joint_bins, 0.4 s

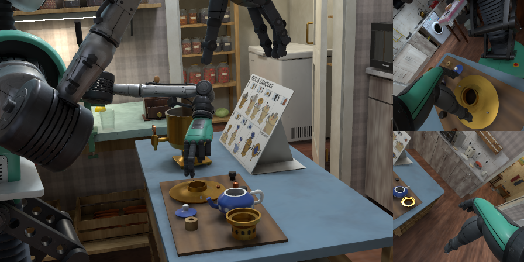R joints 0 82 57 106 89 -104 10, 366 -470 467, 1 0 -100, 100 1 1, 96, tips 15 -12 123, 21 106 124, 4 106 125, -13 107 122, -28 104 102. L joints 72 21 -70 61 103 -90 -94, 503 59 96, 0 -1 -100, 64 77 -1, 96, tips 15 12 123, 24 -104 125, 6 -106 125, -10 -40 66, -21 -39 60. Torso joints 264. Base. Camera -4 -1128 546, 39 88 -26, 91 -41 -5

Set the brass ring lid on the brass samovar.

128 128 128 128 128 128 128 255 128 128 128 128 128 128 128 128 128 128 128 128 128 128 128 122 122 127 115 124 132 117 243 128 122 129 128 134 130 128 132 128 128 128 128 128 128 128 128 128 128 128
